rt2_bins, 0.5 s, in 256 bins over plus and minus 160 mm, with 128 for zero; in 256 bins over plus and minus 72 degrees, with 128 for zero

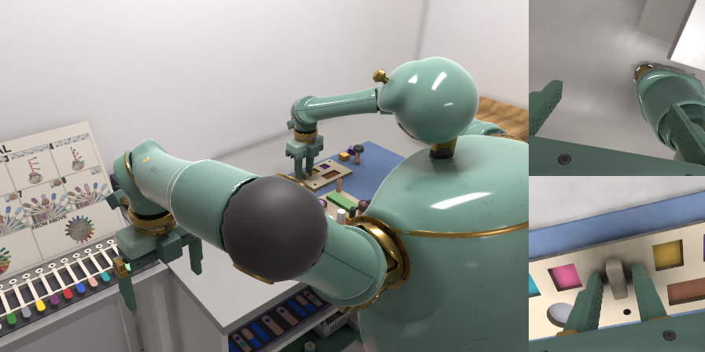R 635 -205 33, 0 -1 -100, -4 -100 1, 32. L 328 437 217, 0 0 -100, 0 -100 0, 110. Base. Camera -184 672 745, 64 -56 -52, -66 -75 0

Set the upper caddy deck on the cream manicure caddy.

0 128 127 129 128 128 128 255 128 128 128 128 128 128 0 128 128 128
